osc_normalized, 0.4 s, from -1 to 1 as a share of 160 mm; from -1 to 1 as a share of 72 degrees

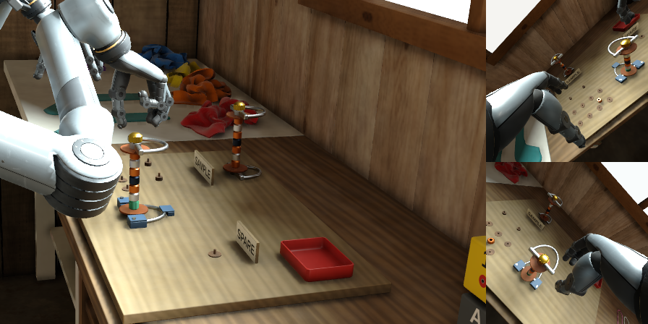R 509 2 231, 0 -1 -100, 98 20 0, 44, tips 17 15 124, 26 75 125, 6 76 125, -13 40 67. L 441 299 248, 0 0 -100, -99 16 -1, 96, tips 17 13 122, 29 -106 123, 6 -107 125, -18 -107 121. Base. Camera 115 -1359 630, 39 87 -32, 92 -39 7

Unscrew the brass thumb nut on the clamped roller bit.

[0.010, 0.252, -0.019, -0.004, 0.001, 0.041, 0.28, 0.000, 0.026, -0.002, 0.000, -0.026, -0.003, 0.000, -0.031, -0.003, 0.000, 0.003, -0.006, -0.004, 0.004, -0.029, 0.000, 0.003, 0.000, -1.00, 0.000, 0.000, 0.000, 0.000, 0.000, 0.000, 0.000, 0.000, 0.000, 0.000, 0.000, 0.000, -0.001, 0.000, -0.001]
